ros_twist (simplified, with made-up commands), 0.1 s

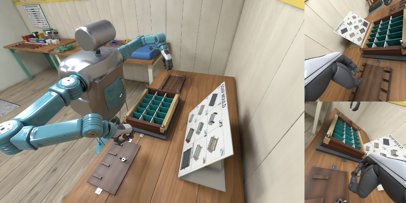R 424 -312 96, 0 -1 -100, 54 84 0, 3, tips 18 33 106, 18 59 108, 6 44 65. L 425 335 170, 0 0 -100, -82 57 0, 18, tips 15 -30 124, 21 -63 126, 4 -63 125. Base. Camera 726 -631 660, -33 71 -63, 93 37 -7

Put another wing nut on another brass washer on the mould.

right_twist: {linear: {x: 0.146, y: 0.169, z: 0.034}, angular: {x: 0.01, y: -0.08, z: 0.10}}
right_gripper: {position: 0.000}
right_thumb: {thumb_x: 0.000, thumb_y: 0.000, thumb_z: 0.000}
right_index: {index_x: 0.000, index_y: 0.000, index_z: 0.000}
right_middle: {middle_x: 0.000, middle_y: 0.000, middle_z: 0.000}
left_twist: {linear: {x: 0.000, y: 0.000, z: 0.000}, angular: {x: 0.00, y: 0.00, z: 0.00}}
left_gripper: {position: 0.018}
left_thumb: {thumb_x: 0.000, thumb_y: 0.000, thumb_z: 0.000}
left_index: {index_x: 0.000, index_y: 0.000, index_z: 0.000}
left_middle: {middle_x: 0.000, middle_y: 0.000, middle_z: 0.000}
cmd_vel: {linear: {x: 0.000, y: 0.000}, angular: {z: 0.00}}
